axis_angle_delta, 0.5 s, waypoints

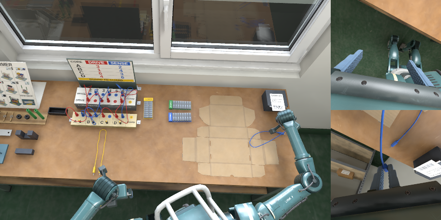R 471 -630 919, 3 -49 -87, 85 47 -24, 13. L 226 271 1116, 0 0 -100, 0 -100 0, 110. Base. Camera 44 114 2196, 44 -8 -89, -16 -99 1

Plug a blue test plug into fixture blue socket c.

right position: 0.1 0.8 4.5; rotation: 0.29 0.26 0.92 34.0; gripper: 0.0
left position: 0.0 0.0 0.0
base: 0.0 0.0 0.0
